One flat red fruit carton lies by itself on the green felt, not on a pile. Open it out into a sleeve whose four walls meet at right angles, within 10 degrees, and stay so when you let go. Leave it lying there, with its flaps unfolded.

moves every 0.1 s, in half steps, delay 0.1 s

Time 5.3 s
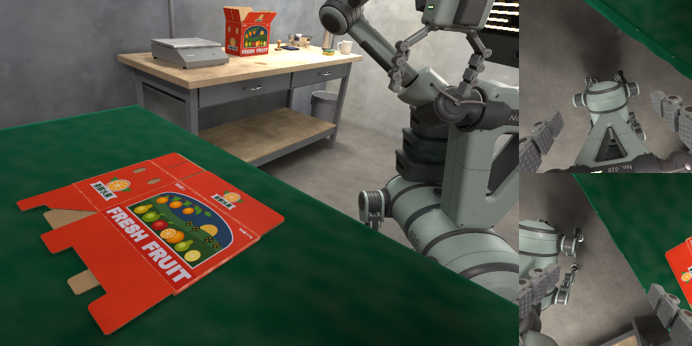C529 R580531393500600500400500498116e552504467 L666519365500600500400500498116e738475407

hold
R500504500 L500504500
R500518500e500518500 L500518500e500518500
R500534500e500534500 L500534500e500536500
R500546500e500544500 L500546500e501544498
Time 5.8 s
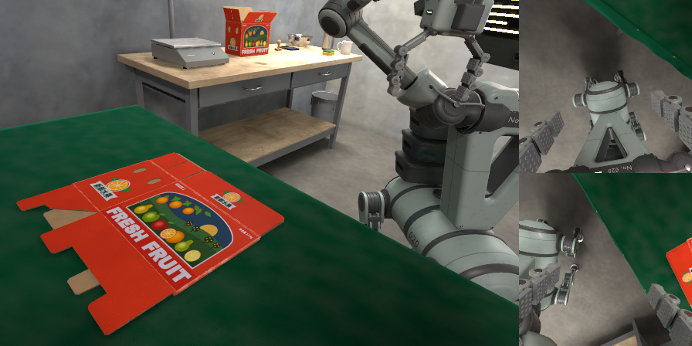C529 R580536394500600500400500498116e552508467 L666523365500600500400500498116e738479407

R500552500e496548500 L500552500e504542498
R500546500e496544500 L500546500e503540499
R500540500e500540500 L500540500e500538500
R500536500e500538500 L500536500e500540500
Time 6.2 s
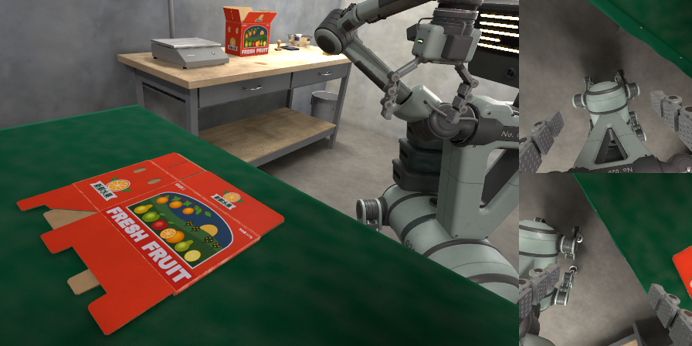C529 R580546393500600500400500498116e551517467 L666533365500600500400500498116e739488407

R500536500e501538498 L500536500e500540500
R500536500e503536499 L500536500e499538502
R500528500e506532502 L500528500e495538504
R500514500 L500512500e496524502
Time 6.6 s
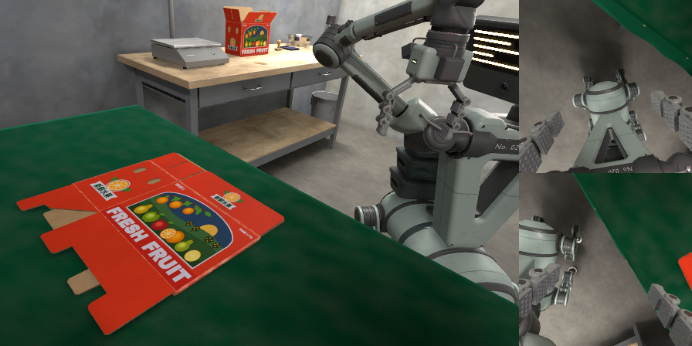C529 R580553393500600500400500498116e552525467 L666541365500600500400500498116e739496407

R500502500
hold
hold
hold
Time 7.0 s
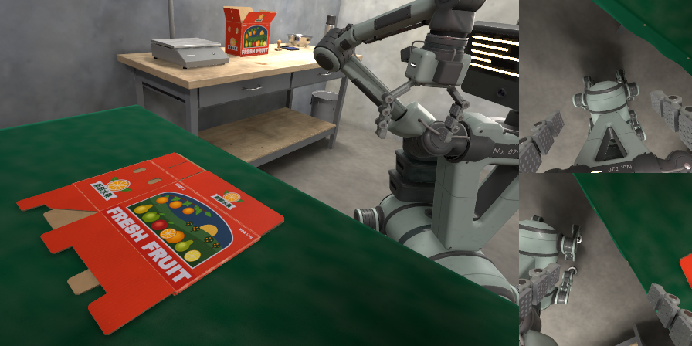C529 R580554393500600500400500498116e552526467 L666541365500600500400500498116e738497407

R487502499500514500484
R471502498500528500500
R454504497498542499500
R443508497498552499500e506500520
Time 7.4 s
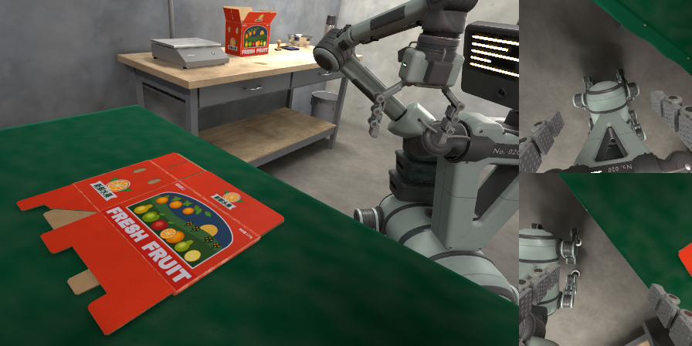C529 R574554393501600499402501518113e552527468 L666541365500600500400500498116e738497407

R438512496499554502500e510496521
R440514497499556502500e510496518
R440516497499556502500e509496515
R438520496499556502500e509494513
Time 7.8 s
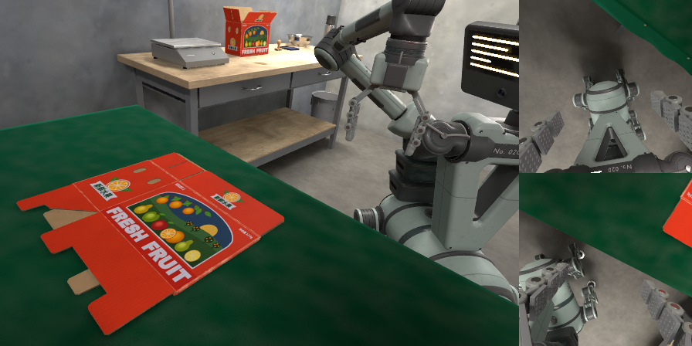C529 R560557392500600498418501558100e554526472 L666541365500600500400500498116e738497407

R439524495498556499500e508494510
R441526496497556501500
R440528497499554502500
R440530497499554502500
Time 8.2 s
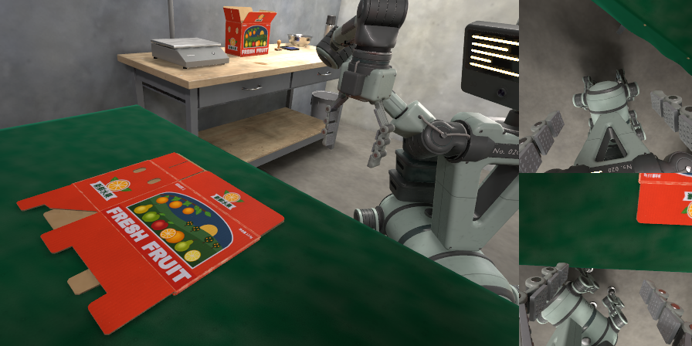C529 R547563391500600497450502587100e555525474 L666541365500600500400500498116e738497407

R440532497500556500500
R441532496497556501500e507490497
R439536495499556502500e506490494
R440538497499554502500e502492489
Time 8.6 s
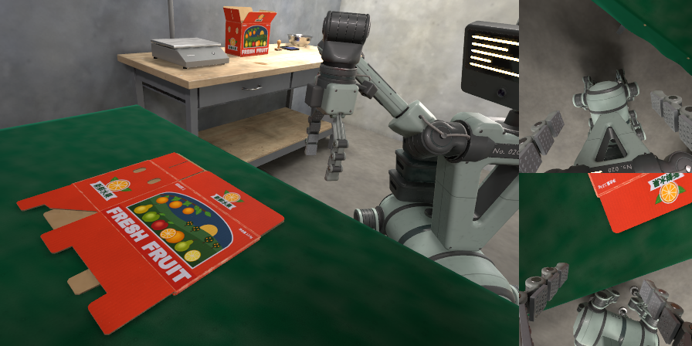C529 R533570390499600497492503600100e556524473 L666541365500600500400500498116e738497407

R438540496497554501500
R441540496497556501500
R441550496500556500500
R440560497500554500500
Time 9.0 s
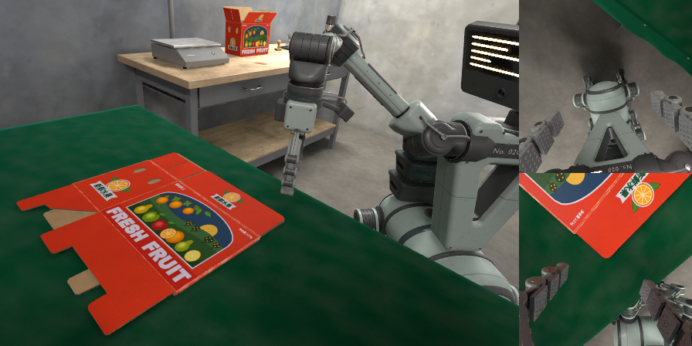C529 R520580389498600497534504594100e555524469 L666541365500600500400500498116e738497407

R443566497499552502500
R450566497499548502500
R462552497497536501500
R473538497497524501500
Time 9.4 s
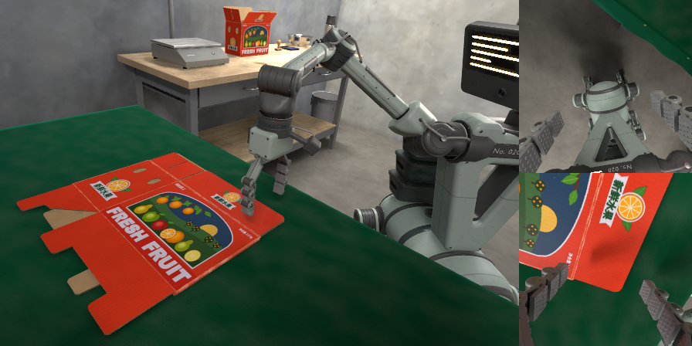C529 R509594389498600497565504576100e551526465 L666541365500600500400500498116e738497407

R486518500499512502500
hold
hold
hold
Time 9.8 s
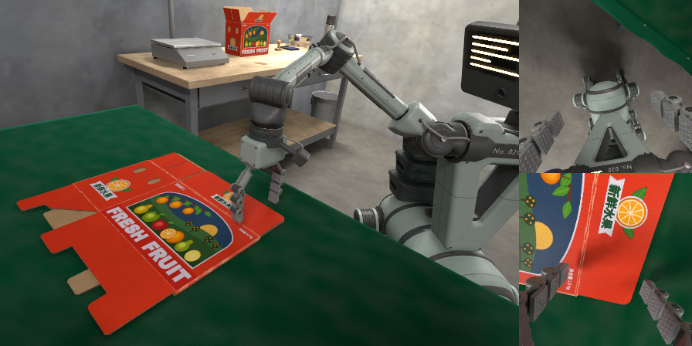C529 R507596389497600496569505572100e551527465 L666541365500600500400500498116e738497407

R508506503
R513514506
R508518505
R503518502
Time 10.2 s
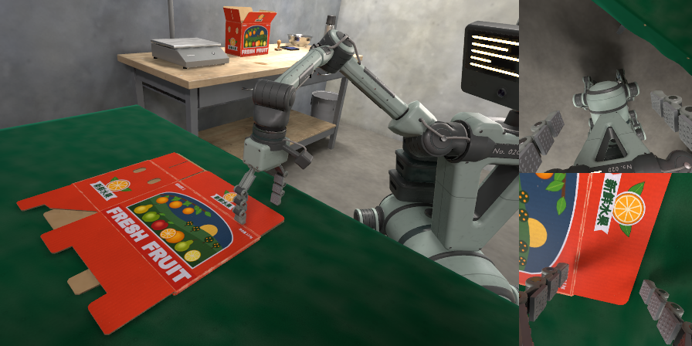C529 R509599390497600496569505573100e551527466 L666541365500600500400500498116e738497407

R500516500
R500514500
R500508500
hold
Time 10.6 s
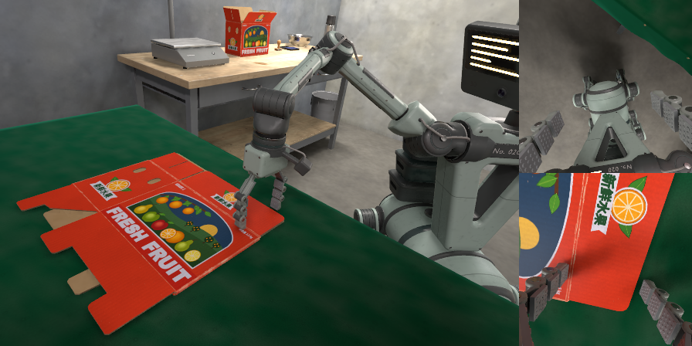C529 R509602390497600496569505572100e551528466 L666541365500600500400500498116e738497407

R500500500
hold
R500500500500502500483
R500502500
R500506500
R500504500
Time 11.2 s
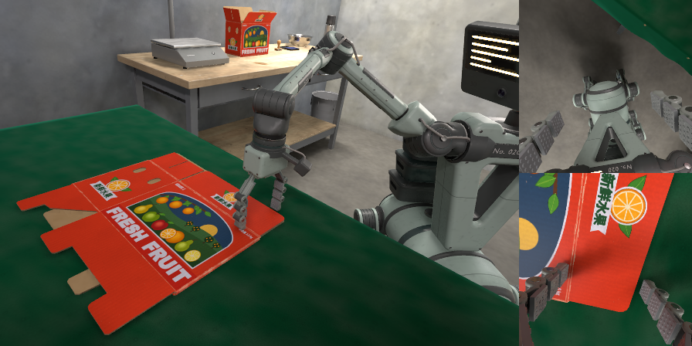C529 R509602390497600496569505572099e551528466 L666541365500600500400500498116e738497407

R500502500502498497500
R500502500513498487500
R497498498524500477500
R493496493529500473500
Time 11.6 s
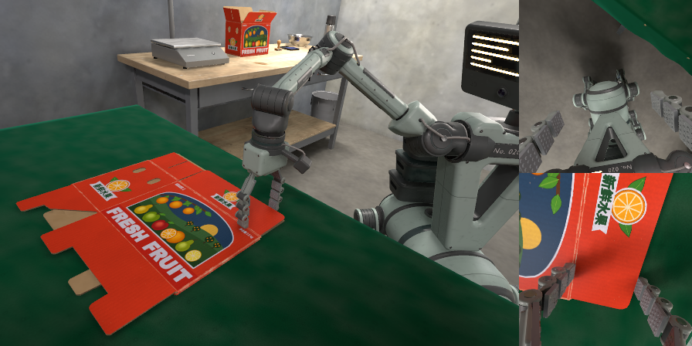C529 R509599390502600502569497572085e548529460 L667541365500600500400500498116e738497407

R491494492530500472500e475528408
R491494492529500473500e480528404
R491496492529500473500
R491498492524500477500
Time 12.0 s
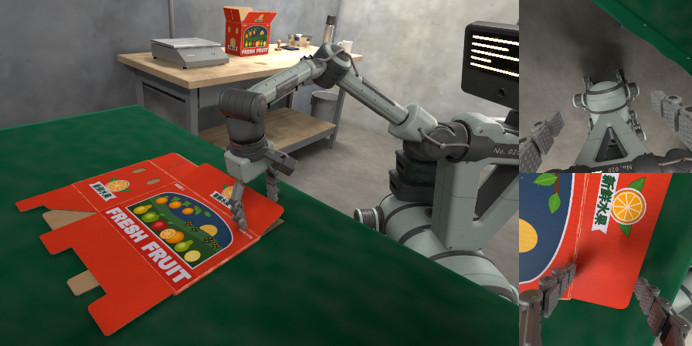C529 R507596388521595523566469569084e544535439 L667541365500600500400500498116e738497407

R493502493519500481500
R492502497518502483500e509516418
R497500498513500487523e520498427
R502494501
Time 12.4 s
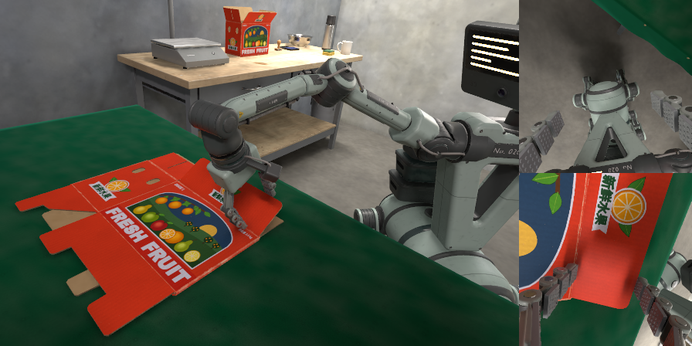C529 R506594387535586536560449562083e546538423 L666541365500600500400500498116e738497407

R504488505e509484494
hold
hold
hold
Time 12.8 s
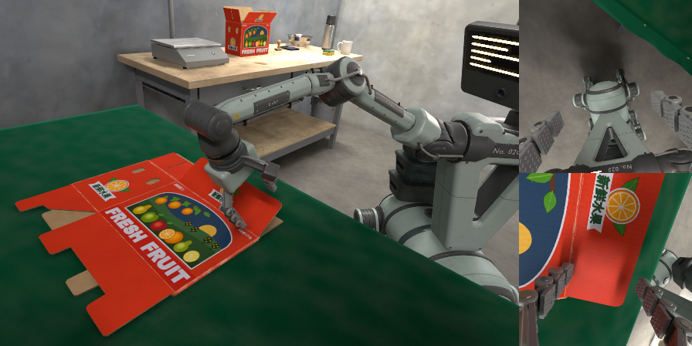C529 R506593387535586537559449562101e547536422 L666541365500600500400500498116e738497407

R500500500
hold
hold
R506486506495500504500
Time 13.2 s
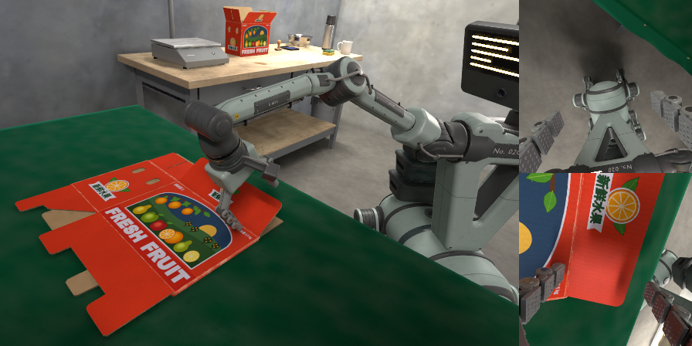C529 R506593387535586537559449562108e547536422 L666541365500600500400500498116e738497407

R506468513490496512500
R490458515484478521500
R474460512482458524500
R469468516483448527500
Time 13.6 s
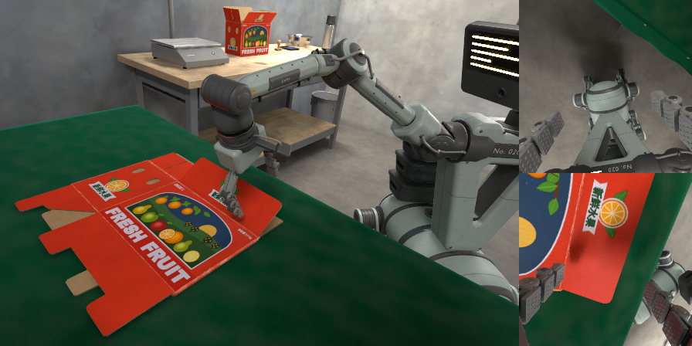C529 R503584390513594531550467580108e550526434 L666541365500600500400500498116e738497407

R475474524483448527500
R487480535483448527500
R497486543485448528500
R503490552485448528500
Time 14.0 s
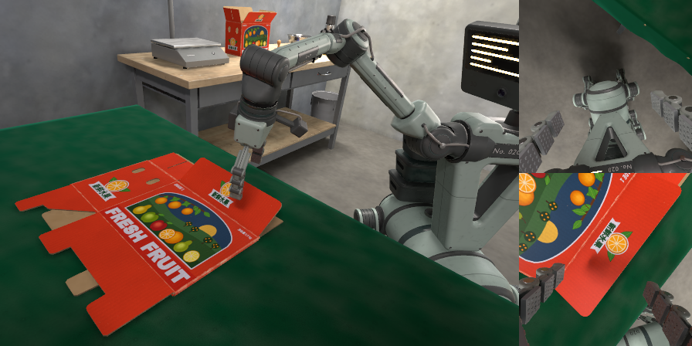C529 R501581397486597519523484596108e556518457 L666541365500600500400500498116e738497407

R510494556483448527500e549492635
R513498558483448527500
R514504556484448525500
R509512549486454522500
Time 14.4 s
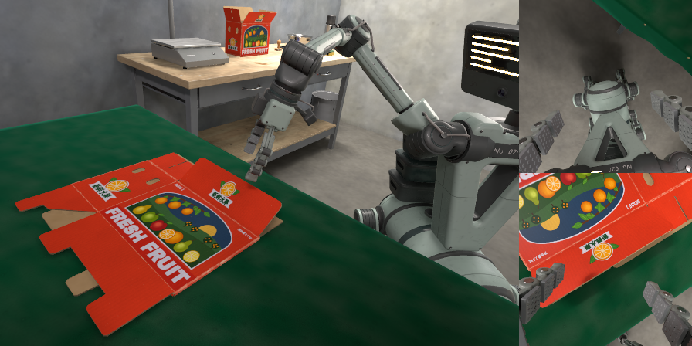C529 R503580410462592495484499599108e567520488 L666541365500600500400500498116e738497407

R505514541487460520500e522582607
R501516532487462520500e502624601
R494520525488464519500e495642582
R490522520488464519500e495654563
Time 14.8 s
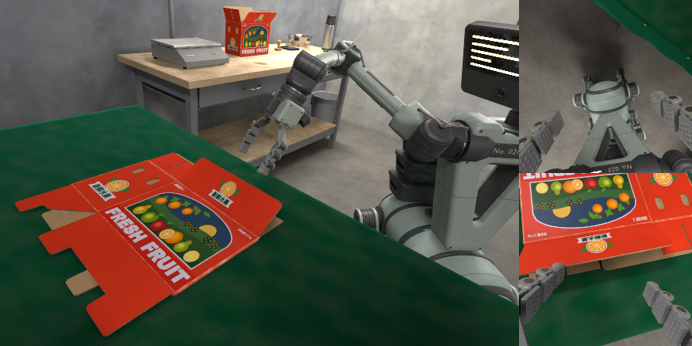C529 R503584418452584472455504589108e570545510 L666541365500600500400500498116e738497407

R486528515488466519500e497656543
R483534508489470517500e496650521
R481538504492470516500e498650503
R480538502493472515500e496652483
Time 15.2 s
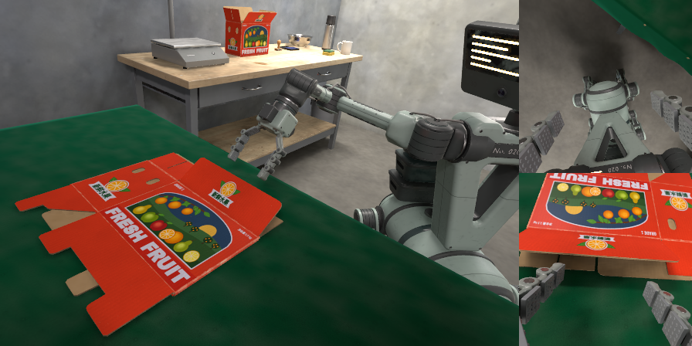C529 R499592420451574453433503574108e569580516 L666541365500600500400500498116e738497407

R473536495495484508500e490604475
R461532483e482540477
R457526470e471504475
R460522463e466496471
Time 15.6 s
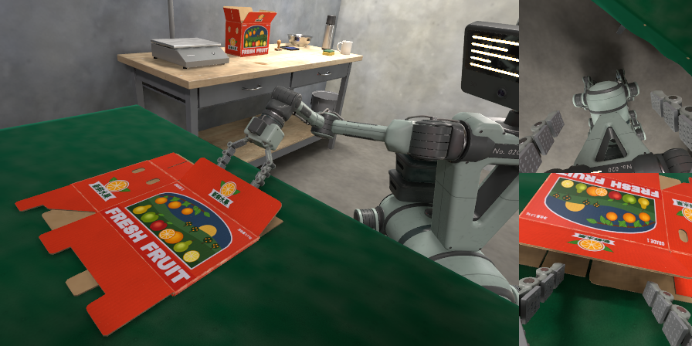C529 R492599416452571448428502569108e565593510 L666541365500600500400500498116e738497407

R474518474498500496500
R491512492493500493500
R498508499493500493500
hold
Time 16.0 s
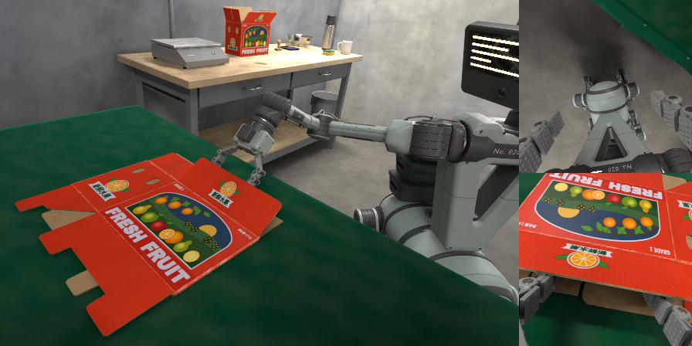C529 R488601413454570446428506569109e563594508 L667541365500600500400500498116e738497407

hold
R498504499490502489500
R497498501482504479500
R496496502478504474500
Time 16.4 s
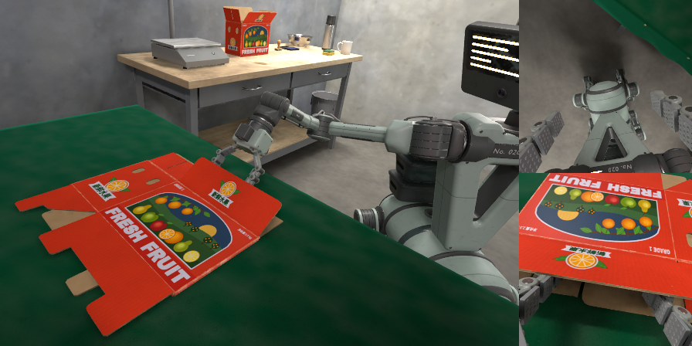C529 R488600413457570443429513569109e562594507 L667541365500600500400500498116e738497407

R494494501478504474500
R494494501478506474500
R496494502480506475500
R500496500495504490500
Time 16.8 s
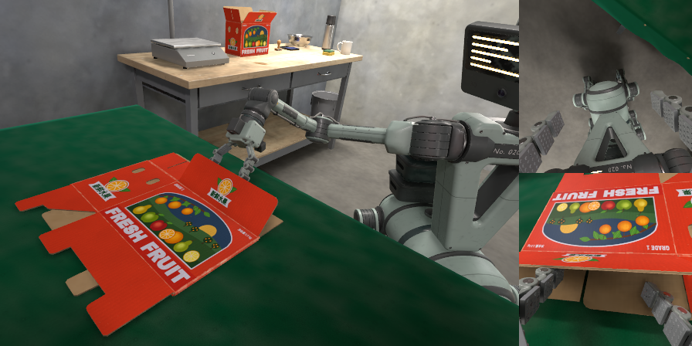C529 R486597414466567435435534568108e561596505 L667541365500600500400500498116e738497407

R502498497508504505500e499492502
R498504496515504514500
R488510500518506516500
R479512503520508517500
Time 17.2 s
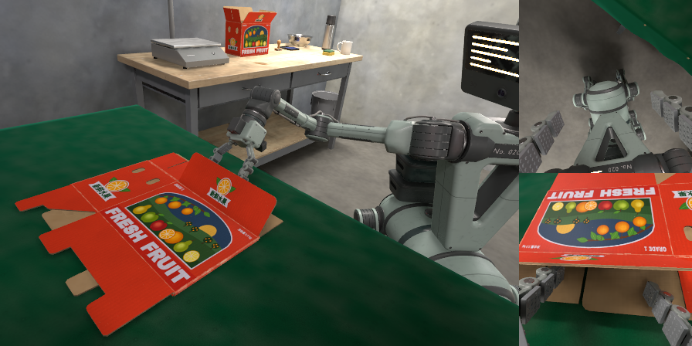C529 R485598414458571443435520573108e561593506 L666541365500600500400500498116e738497407

R473512504517510518500
R481508504510506511500
hold
hold
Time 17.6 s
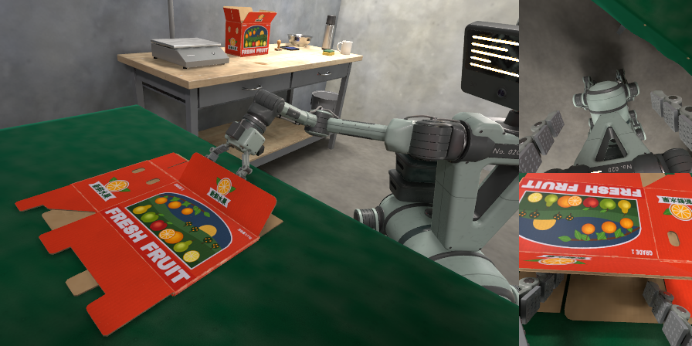C529 R481600414450571451437509577108e560590506 L666541365500600500400500498116e738497407

hold
R490506489506502506500e490500489
R481510481511502509500
R486512484504500505500
R495512497496500495500
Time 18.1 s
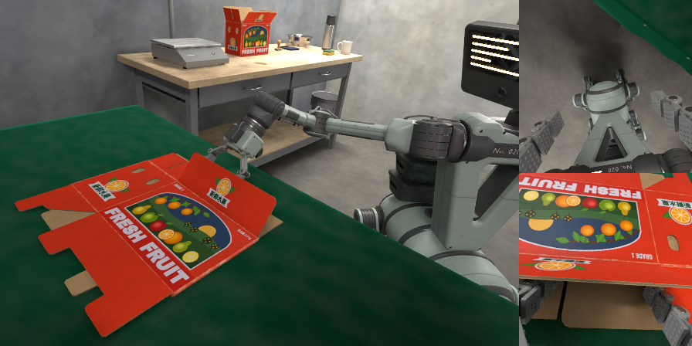C529 R479601412446571455438503578108e558589504 L666541365500600500400500498116e738497407

R496504502486500484500
R496498502476500475500
R493494503472500470500
R492492505472500470500
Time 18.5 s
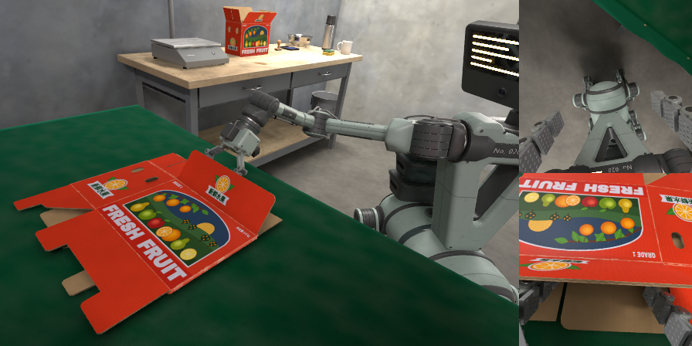C529 R478599412454571446438518576109e557591503 L667541365500600500400500498116e738497407

R492492505472502470500e494526484
R493494503474502474500
R501500498496502495500
R508508491519502519500
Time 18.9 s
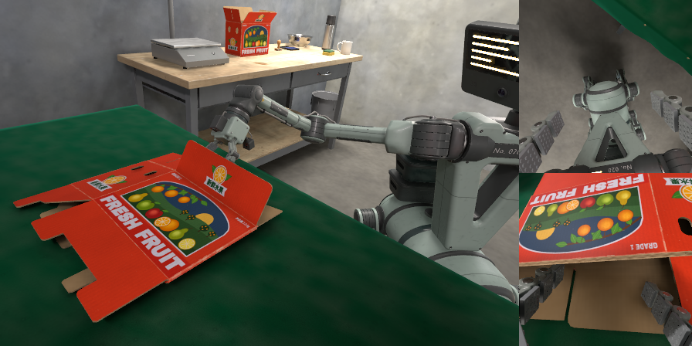C529 R477596414466568436443539572108e556593501 L667541365500600500400500498116e738497407

R509516489530500531500
R504520490530500531500
R496516488521500523500
R489510484512500515500e489494488
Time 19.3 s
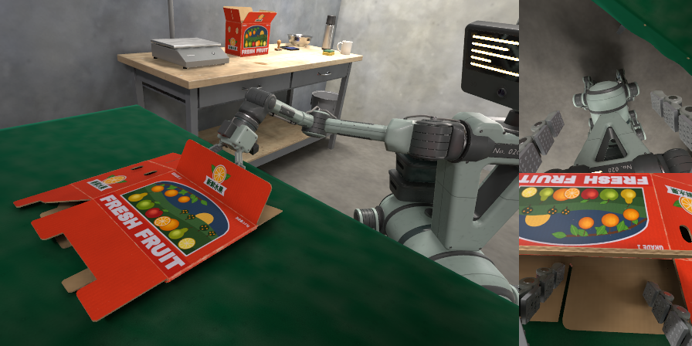C529 R478600411450571451438509578108e557588503 L666541365500600500400500498116e738497407

R484506480506500506500
R483504482
R488504490494500494500
R492506497487500487500
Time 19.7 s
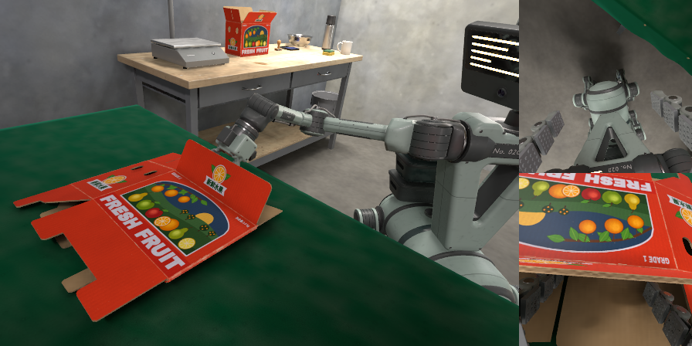C529 R475600407447571454437504578108e554587500 L667541365500600500400500498116e738497407

R496500500480500480500
R494494501473500471500
R493492503469500466500
R492492505468500468500e495528485
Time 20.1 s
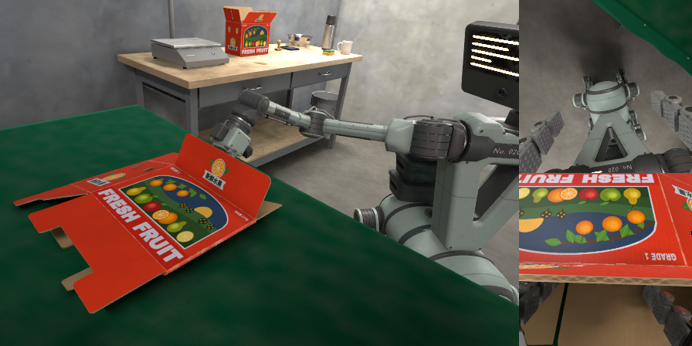C529 R474598408458571443439525576109e553590498 L667541365500600500400500498116e738497407

R492492505470500469500e493528481
R493494503473500471500
R505494503487502487500
R519492507505502503500
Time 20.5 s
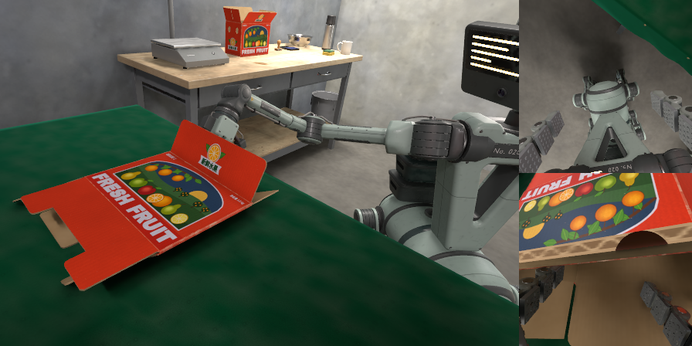C529 R472595410471566431446548569107e553593496 L667541365500600500400500498116e738497407

R538490526514498509500
R552494545517494511482
R566500549519492512500e541498547
R575500543522490514472e541502543
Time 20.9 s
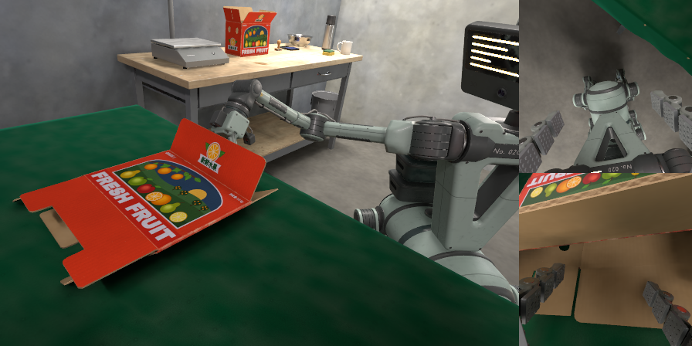C529 R483594418467572439440534572108e559592505 L666541365500600500400500498116e738497407

R579500524524488515500
R582502502524488515500
R581502473523490517500
R578504452521490518500e494478498
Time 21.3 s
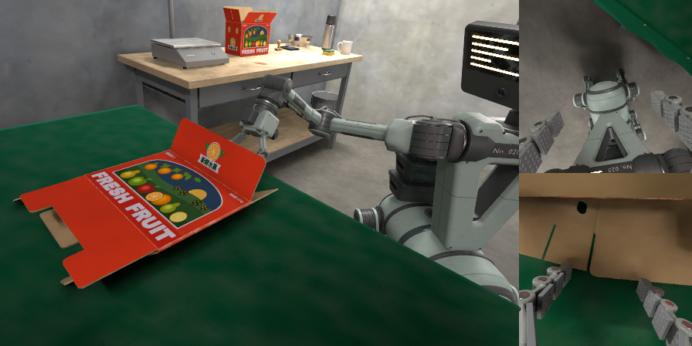C529 R499594420462576448432515572080e566589512 L666541365500600500400500498116e738497407

R567506439520492520500e480476487
R555506440518494521500e474468481
R532502464510496514500e482480487
hold
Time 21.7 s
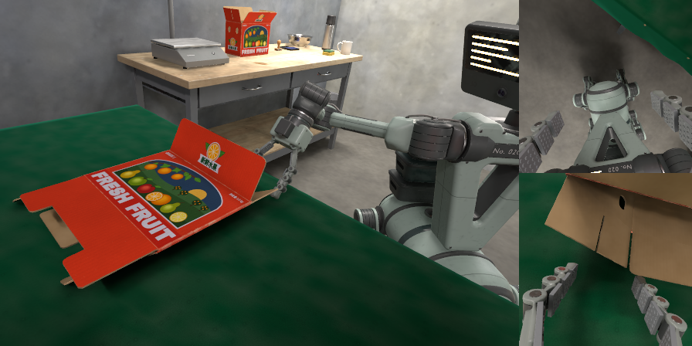C529 R513595408452577457428494569080e561584509 L666541365500600500400500498116e738497407

R500500500
hold
R499500494502500501497
R486502470504502509500
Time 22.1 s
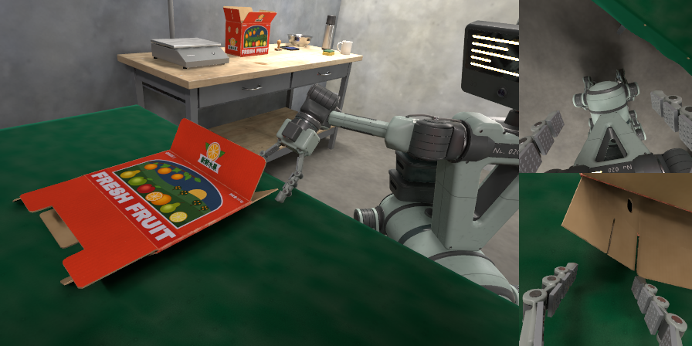C529 R513595407452576457428493569080e561583508 L666541365500600500400500498116e738497407

R470506446503502514500
R461508442499502513500
R460504451494500510489e475502472
R474500474494498506500e487510483
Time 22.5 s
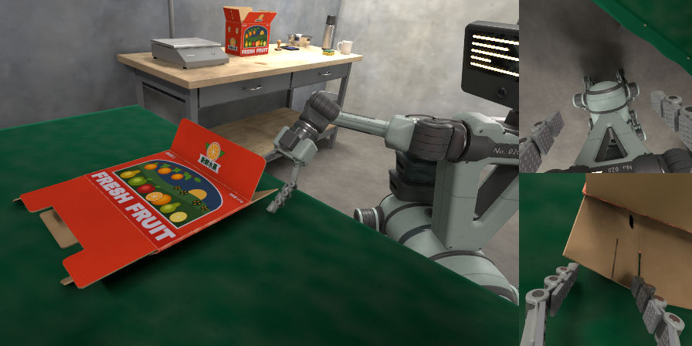C529 R506596397444572458430486570075e554580501 L666541365500600500400500498116e738497407

R490498496496500500485
R496494507495500497500
R494492510494500494490
R491492511494500494490
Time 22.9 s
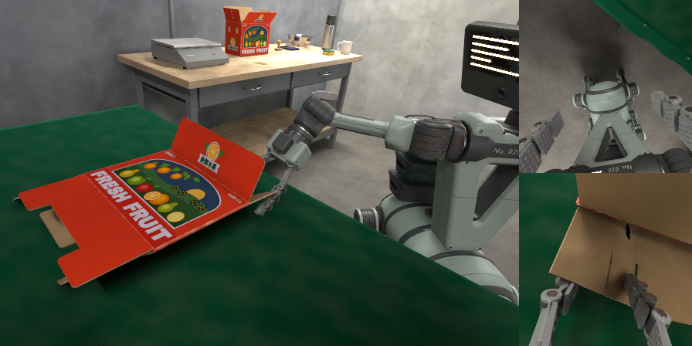C529 R503595396445571455430489570055e554582501 L666541365500600500400500498116e738497407

R491492511496500495490
R490492512497500493487
R490490512495500492490
R487490513494500494490
